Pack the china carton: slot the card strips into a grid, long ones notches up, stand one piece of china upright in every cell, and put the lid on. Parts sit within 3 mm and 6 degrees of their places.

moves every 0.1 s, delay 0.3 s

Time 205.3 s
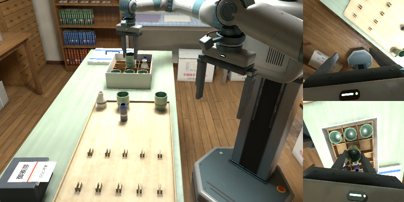C532 R475628567500600500407500536053e532565630 L552596400501600499432501573128e620553355

R502522500
R501516500
R502509499
hold
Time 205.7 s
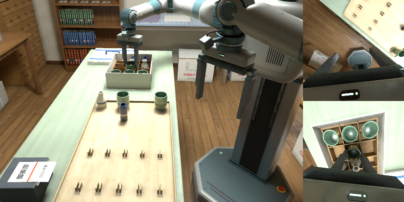C532 R475640567500600500407500536053e532566630 L552596400501600499432501573128e620553355

hold
R501499500
hold
hold
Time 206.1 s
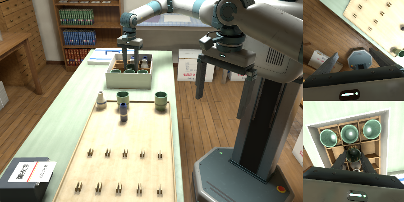C532 R475644567500600500407500536053e532566630 L552596400501600499432501573128e620553355

R501499500500500500514
R501499500500500500509
hold
hold
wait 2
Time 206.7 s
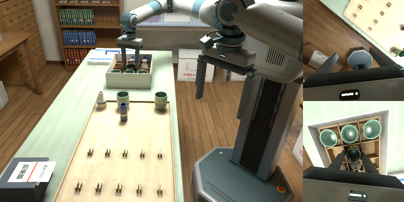C532 R475644567500600500407500536062e532566630 L552596400501600499432501573128e620553355

R502491500
R501482500
R501469500
R501460497
R500461479
R499469457500501500500
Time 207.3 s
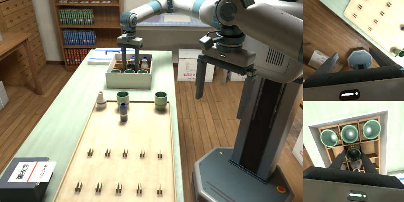C532 R475642567500600500407500536062e532566630 L552596400501600499432501573128e620553355

R498481438500502500500
R497490428
R497496426500502500500
R497498425500502500500
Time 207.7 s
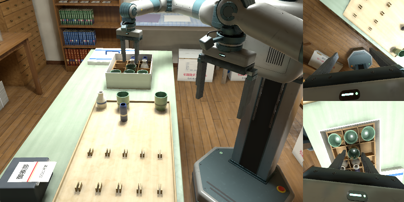C532 R475630562500600499407500536062e529565628 L552596400501600499432501573128e620553355

R498499425500502500500
R498499425500502500512
R498499425500502500500e454495440 Le498501501
R497499425499502501500
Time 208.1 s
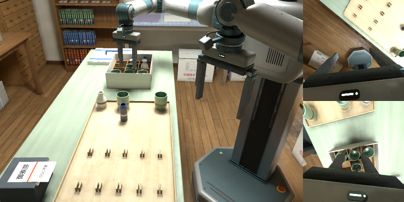C532 R474628538500600500408500538062e512563614 L552597400501600499432501573128e620553355

R497499425499502501500
R497500427499502501500
R498505437
R499509450
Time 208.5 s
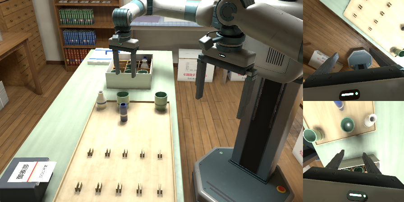C532 R473628514500600501408500540074e497562595 L552596400501600499432501573128e620553355

R500509470
R501505485
hold
hold
